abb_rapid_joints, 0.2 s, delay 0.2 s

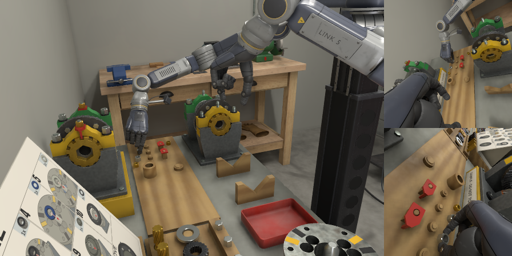R joints 27 67 -82 39 106 -58 -89, 645 -161 19, 21 -3 -98, 13 99 0, 6, tips 15 31 124, 16 60 126, 7 44 66, -10 40 58, -22 40 53. L joints 63 80 -62 104 99 -85 -20, 439 201 289, 0 0 -100, -50 87 0, 27, tips 15 -17 124, 15 -76 125, 6 -43 74, -10 -40 66, -22 -39 60. Torso joints 637. Base. Camera 720 835 505, -25 -89 -39, -96 29 -5
T_ROB_R: MoveAbsJ [27.0,66.7,-82.0,38.8,105.9,-57.6,-88.8], vmax, fine, tool0;
T_ROB_R: g_MoveTo 6.4;
T_ROB_R: Set_thumb [14.9,30.6,123.9];
T_ROB_R: Set_index [15.6,59.6,125.7];
T_ROB_R: Set_middle [6.7,44.4,65.9];
T_ROB_R: Set_ring [-9.7,40.2,58.1];
T_ROB_R: Set_little [-21.5,40.3,53.1];
T_ROB_L: MoveAbsJ [63.1,80.0,-61.6,104.2,99.5,-84.9,-19.6], vmax, fine, tool0;
T_ROB_L: g_MoveTo 27.3;
T_ROB_L: Set_thumb [14.7,-17.4,124.4];
T_ROB_L: Set_index [15.2,-76.0,125.1];
T_ROB_L: Set_middle [6.4,-43.4,74.2];
T_ROB_L: Set_ring [-10.0,-40.0,65.9];
T_ROB_L: Set_little [-21.7,-39.1,59.5];
Set_torso [636.6];
Set_base [0.0,0.0,0.0];

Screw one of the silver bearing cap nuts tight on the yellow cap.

T_ROB_R: MoveAbsJ [30.5,71.6,-82.7,47.7,107.0,-64.2,-87.2], vmax, fine, tool0;
T_ROB_R: g_MoveTo 0.0;
T_ROB_R: Set_thumb [15.4,42.1,121.0];
T_ROB_R: Set_index [17.5,47.6,121.7];
T_ROB_R: Set_middle [6.7,45.4,62.8];
T_ROB_R: Set_ring [-9.7,40.7,57.1];
T_ROB_R: Set_little [-21.3,40.8,52.1];
T_ROB_L: MoveAbsJ [63.2,80.0,-61.6,104.3,99.5,-84.9,-19.6], vmax, fine, tool0;
T_ROB_L: g_MoveTo 27.2;
T_ROB_L: Set_thumb [14.8,-17.2,124.4];
T_ROB_L: Set_middle [6.4,-43.3,73.9];
T_ROB_L: Set_ring [-9.5,-40.1,66.0];
T_ROB_L: Set_little [-21.4,-39.1,59.3];
Set_base [0.1,0.0,0.0];
